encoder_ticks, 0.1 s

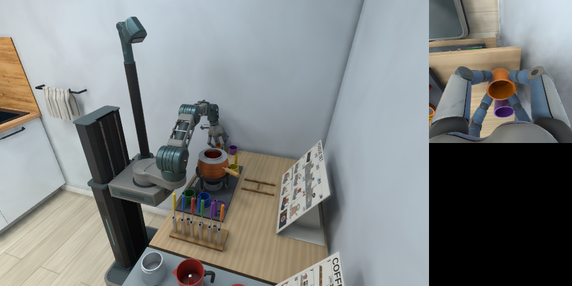R joints 11 -103 55 57 25 62 29, 287 493 894, 19 6 -98, 74 65 19, 52, tips 0 -35 157, 36 0 157, 0 36 157, -34 0 157. Torso joints 592. Base. Camera 656 -794 1671, -26 83 -49, 95 30 0
2175,875,2677,2698,2329,2756,2374,52,0,-35,157,36,0,157,0,36,157,-34,0,157,592,0,0,2048

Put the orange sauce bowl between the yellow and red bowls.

2167,879,2644,2698,2355,2795,2399,37,0,-25,154,21,0,152,0,21,151,-18,0,152,592,0,0,2048
